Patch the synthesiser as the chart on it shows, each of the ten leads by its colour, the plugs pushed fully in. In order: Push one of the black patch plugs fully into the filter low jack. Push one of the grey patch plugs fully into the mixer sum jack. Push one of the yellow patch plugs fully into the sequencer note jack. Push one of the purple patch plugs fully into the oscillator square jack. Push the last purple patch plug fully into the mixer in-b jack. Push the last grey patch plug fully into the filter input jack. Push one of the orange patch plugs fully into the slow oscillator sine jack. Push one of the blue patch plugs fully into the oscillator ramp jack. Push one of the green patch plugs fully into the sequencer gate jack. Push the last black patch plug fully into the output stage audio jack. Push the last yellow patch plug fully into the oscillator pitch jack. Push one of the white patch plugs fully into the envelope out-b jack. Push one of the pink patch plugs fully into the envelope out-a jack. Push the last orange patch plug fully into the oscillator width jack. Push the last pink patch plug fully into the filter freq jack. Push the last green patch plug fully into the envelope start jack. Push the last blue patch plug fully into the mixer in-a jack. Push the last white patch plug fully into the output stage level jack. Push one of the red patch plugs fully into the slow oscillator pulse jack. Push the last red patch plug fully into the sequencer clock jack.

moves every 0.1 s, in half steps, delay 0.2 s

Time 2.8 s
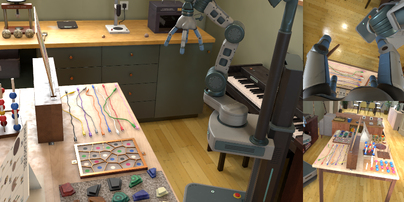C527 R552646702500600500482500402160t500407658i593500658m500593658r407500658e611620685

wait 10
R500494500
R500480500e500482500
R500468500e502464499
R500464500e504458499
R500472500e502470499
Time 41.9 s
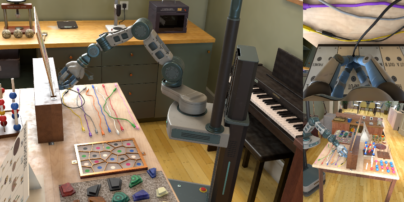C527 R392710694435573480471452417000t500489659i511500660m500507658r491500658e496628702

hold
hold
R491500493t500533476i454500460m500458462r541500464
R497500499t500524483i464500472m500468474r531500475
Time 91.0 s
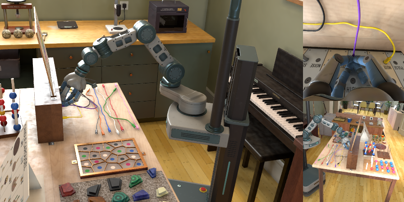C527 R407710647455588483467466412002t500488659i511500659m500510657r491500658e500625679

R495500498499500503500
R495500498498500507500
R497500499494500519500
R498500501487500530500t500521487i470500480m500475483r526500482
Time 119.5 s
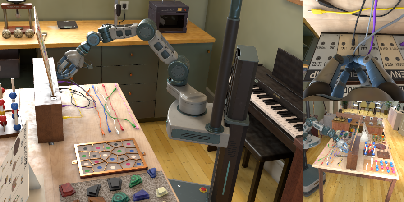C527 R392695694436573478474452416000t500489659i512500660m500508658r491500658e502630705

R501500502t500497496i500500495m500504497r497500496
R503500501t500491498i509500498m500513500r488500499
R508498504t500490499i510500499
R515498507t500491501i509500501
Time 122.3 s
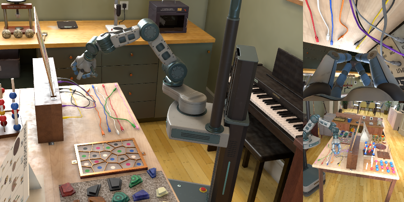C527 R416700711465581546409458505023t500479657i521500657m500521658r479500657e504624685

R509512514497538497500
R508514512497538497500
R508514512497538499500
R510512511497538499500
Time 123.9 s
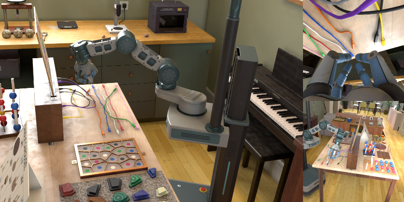C527 R424712723510587549443464574023t500479657i521500657m500521658r479500657e478640680

R501500502
hold
R500500500
hold
R500504500e501508504
R502516499498494501500
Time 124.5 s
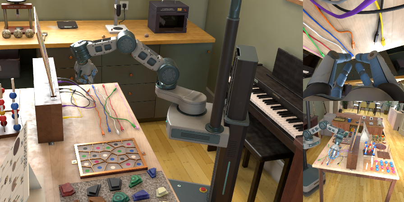C527 R424712723510587549443464574023t500479657i521500657m500521658r479500657e478640680

R502532499497488499500
R503546497497486499500
R502552495498488501500
R503538497498492501500
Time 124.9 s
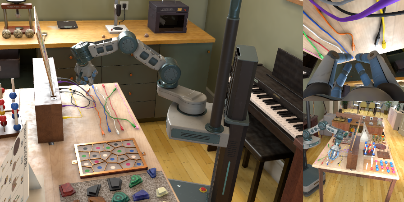C527 R424716723508587549440465572023t500479657i521500657m500521658r479500657e480641682

R502520499
R498510501
R498506501
hold
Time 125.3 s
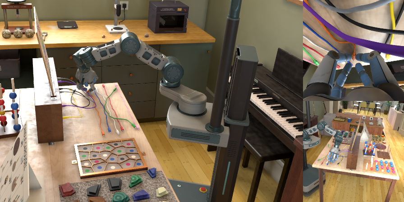C527 R425724722505587549435466568023t500479657i521500657m500521658r479500657e482643684

hold
Rt500504500i495500500m500495500r505500500
hold
Rt500505500i495500500m500495500r505500500
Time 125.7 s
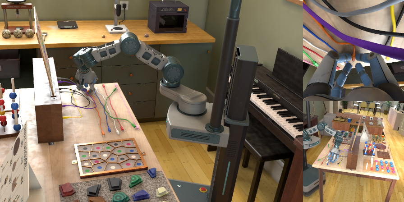C527 R424725722505587548435466568022t500479657i520500657m500521658r479500657e482643684

R501498502t500505500i495500500m500495500r505500500
Rt500505500i495500500m500495500r505500500
Rt500506500i494500500m500495500r505500500
Rt500507499i493500499m500494500r505500500
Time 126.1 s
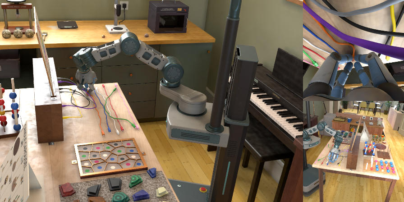C527 R424725722505587548435466568011t500484658i516500658m500515658r486500658e482643684

Rt500508499i491500499m500494500r506500500
Ri494500498r504500499
Rt500511494i484500492m500488493r512500493
R500502500t500519490i474500485m500478487r522500487
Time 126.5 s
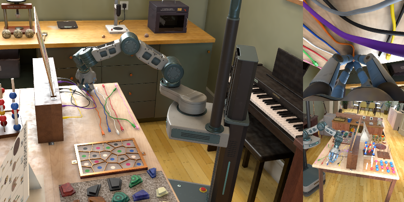C527 R424724722505587548435466568006t500486660i515500661m500511659r489500659e482643684

Rt500522487i468500480m500472482r528500482
Rr527500483
Ri470500481m500474483
hold
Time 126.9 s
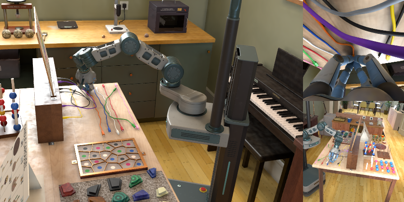C527 R424725722505587548435466568001t500488659i512500659m500509658r491500658e482643684

hold
R500498500t500526483i463500473m500467475r534500475
R500494500t500527482i461500471m500465473r535500473
R500486500t500528482r535500473
R502478499
R504464501500492500500
R508452499500482500500t500523486i468500478m500471480r529500480
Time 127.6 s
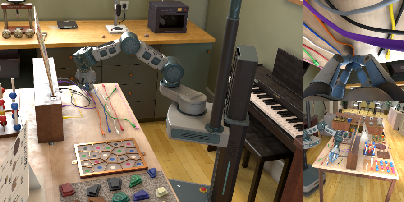C527 R424723722505587548435466568001t500489659i512500659m500508658r491500658e483642684

R516448499500474500500t500517491i476500486m500479487r521500487
R521450499500466500500t500515492i478500488m500482489r518500489
R523456498500462500500t500517491i476500486m500480487r520500488
R523460498500460500500t500519489i473500483m500476485r524500485
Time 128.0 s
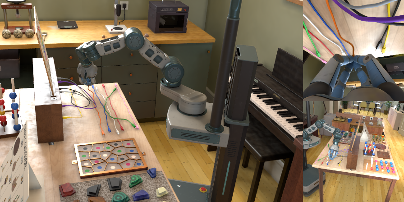C527 R426714722499587549428466560001t500488659i512500659m500509658r491500658e489635685

R523464498500462500500t500522487i469500480m500473482r527500482e572468524
R523466498498462501500t500524486i466500477m500470479r530500479
R524466496497462499500t500526484i464500474m500467476r533500476
R523466492499460498500t500528481i461500470m500464472r536500472
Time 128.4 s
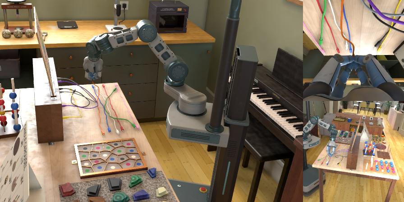C527 R430705722485587547414465537001t500488659i512500660m500509658r491500658e504626690

R521468486500462500500t500528482
R519470481500462500500i462500471
R519474470500462500500
R517478462500460500500
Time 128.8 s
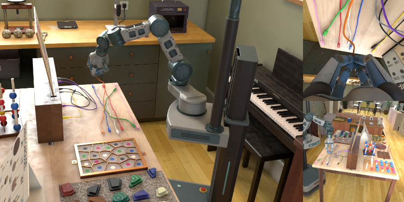C527 R435698720473587540407466511001t500489659i511500659m500508658r491500658e518620694

R518480455497460499500
R516482450497462499500t500525484i465500474m500467476r533500476
R515484440500462500500t500528482i462500471m500465473r535500473
R514486430500462500500
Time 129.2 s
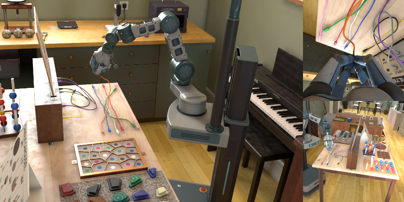C527 R438693712462587531408466484001t500489659i511500659m500508658r491500658e530616697

R514488423499462498500t500523486i468500479m500471480r529500480
R512492420497460499500t500520488i472500482m500475483r525500483
R510494414498460501500t500515492i479500488m500482489r518500489
R511494411500462500500t500517491i477500487m500480488r520500488
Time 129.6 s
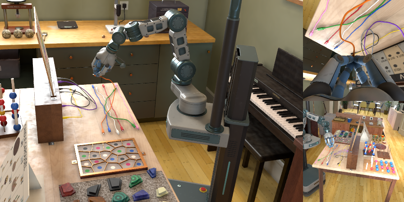C527 R441690697455587519416466459001t500489659i511500659m500509658r491500658e538613697

R510498401500462500500t500516492i478500488m500481489r519500489
R506502394499464498500
R502506391499466498500i478500487
R498512391500470500500
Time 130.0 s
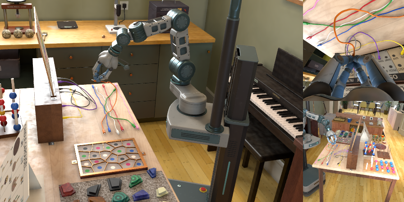C527 R444689678451587505431466436002t500488659i512500660m500509658r491500658e540612696

R494516392498476501500
R492520391498480501500
R487524390500484500500e458518451
R485528391500486500500
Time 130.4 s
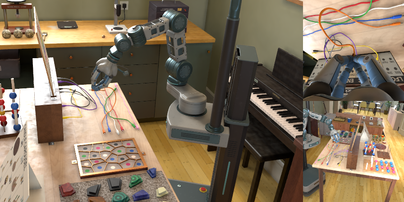C527 R443692654452588495446466423002t500488660i512500660m500509658r491500658e535613690

R485530395498488501500t500517490i476500486m500479487r521500487
R480530395498490501500t500516491i478500487m500481489r519500489
R478532395500492500500t500517490i476500485m500479487r521500487
R475534397500492500500
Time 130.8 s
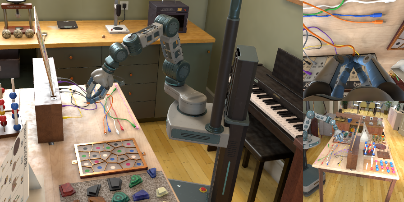C527 R440697631453588489455466417002t500488660i512500660m500509658r491500658e524617679

R463538405499492503500t500519489i473500483m500476485r524500485
R452538417499492503500t500522487i470500480m500473482r527500482
R449532446t500524485i467500477m500470478r530500479
R450524473t500526484i464500474m500467476r533500476
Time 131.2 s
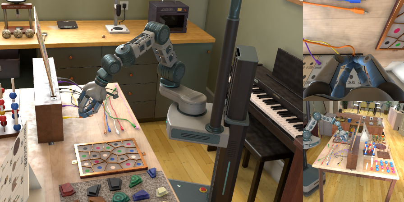C527 R434705609454588487460466415001t500488659i512500659m500509658r491500658e513623664

R461512490t500528481i462500470m500464472r536500472
R473504495i462500471
R484500497t500526484i465500475m500467476r533500476
R489500498t500524484i466500476m500469477r531500477
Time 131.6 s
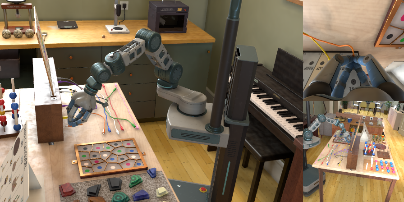C527 R424710600454588486462466414001t500489659i511500659m500508658r491500658e504628655

hold
hold
hold
hold
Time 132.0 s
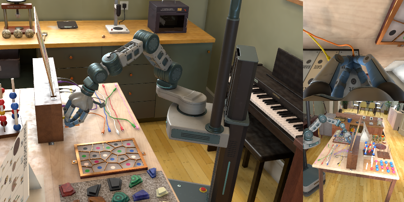C527 R422710600454587485462466414001t500489659i511500659m500509658r491500658e502629654

hold
R496500499499500503500t500528481i461500469m500463471r536500471
R491500499498500507500t500529480i460500468m500462470r538500470
R491500499494500519500i459500468m500462469e516506509
R494500500492500530500
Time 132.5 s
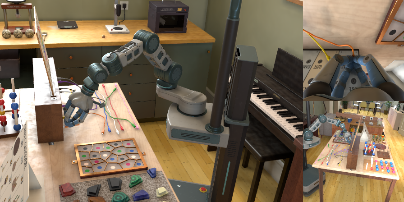C527 R422710600453587485462465414001t500489659i511500659m500508658r491500658e502629654

R494500502489500536500t500532477i456500463m500459464r541500465
R492500501489500536500t500533476i455500461m500457462r542500463
R490498501492502526500
R484498501496502512500
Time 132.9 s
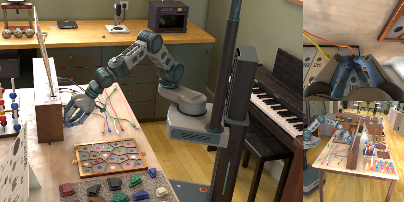C527 R420710599439577481470455416001t500489659i511500659m500508658r492500658e507630656

R478496499498502501500
R477496500501500496500
R477496500501500497500
hold
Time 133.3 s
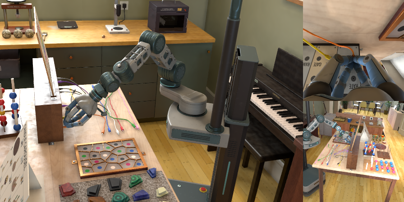C527 R421710599432571479474450418001t500488659i511500659m500508658r492500658e509630656

hold
R490498501m500458463
R500498500t500524483i465500473m500469475r531500475
R503500501499502503500t500506493i489500490m500492491r508500491
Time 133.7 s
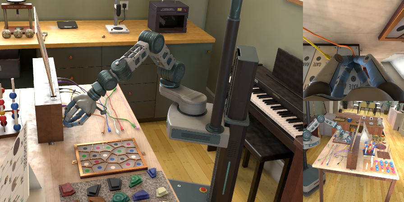C527 R420710599435573479473452417001t500488659i511500659m500508658r492500658e508630656

R503498501t500492498i507500498m500510499r490500499
R508498504t500491499i510500498m500512500r488500500
R517496505t500491501i510500500
R524488509t500496501
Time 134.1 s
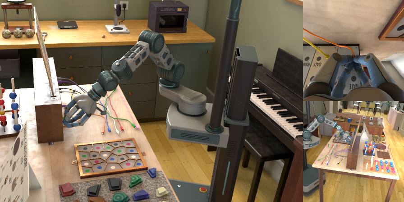C527 R420710599434572479472451418005t500486657i513500657m500511656r489500656e509630656

R536478511i502500501
R555456517500494500500t500501500i499500500
R569440522501486497500
R562448527503476497500i499500500
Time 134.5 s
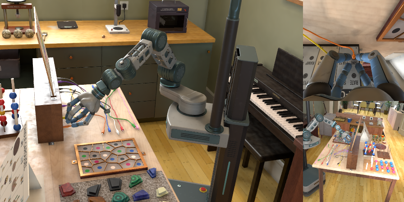C527 R425708601434572479472451418023t500478658i522500657m500521657r479500657e513627659

R545468525502466495500
R531484521502462493500
R524488519504460492500
R523492517504460494500
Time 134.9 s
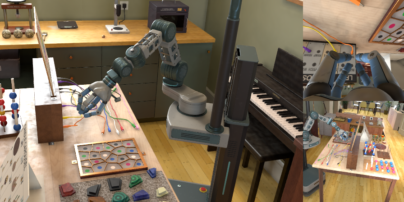C527 R438698606439573470486452414022t500479657i521500657m500521657r479500657e523619672

R521492518504460494500
R523492517504460494500
R521492518504460494500
R520494516505458496500
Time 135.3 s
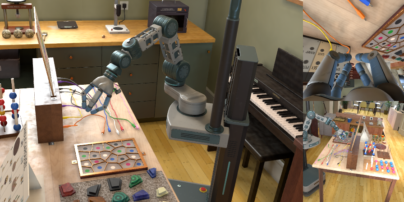C527 R443696609453577456509455411022t500479657i521500657m500521657r479500657e525617680

R521494518505460496500
R523498517505460496500
R523502517505460496500
R520510516505460496500
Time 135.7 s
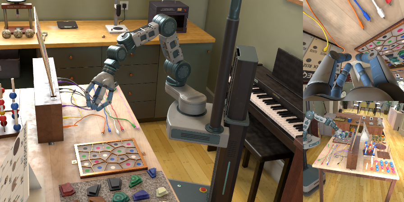C527 R449694613469580448533458416022t500479657i521500657m500521657r479500657e523617685

R522518516506460498500
R522524516506462498500
R523528517506462498500
R523530517506460498500
